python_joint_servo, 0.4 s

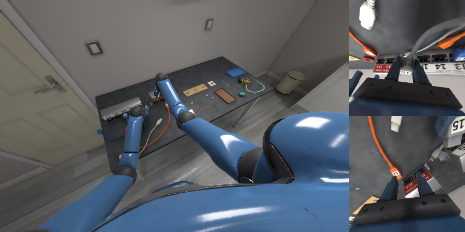R joints -8 49 53 1 -90 29, 739 -122 130, 21 4 -98, 34 93 12, 49. L joints -19 24 83 -3 -66 1, 690 19 96, 64 -16 -75, 29 96 4, 33. Torso joints 662. Camera 101 -23 779, 56 -18 -81, -31 -95 0
right.servo_j([-0.138, 0.857, 0.930, 0.014, -1.566, 0.498])
right.gripper.move(0.049)
left.servo_j([-0.330, 0.413, 1.450, -0.057, -1.147, 0.026])
left.gripper.move(0.033)
torso.move(0.662)

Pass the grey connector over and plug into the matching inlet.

right.servo_j([-0.093, 0.758, 0.921, -0.073, -1.346, 0.250])
left.servo_j([-0.328, 0.493, 1.314, -0.184, -1.237, 0.329])
left.gripper.move(0.000)
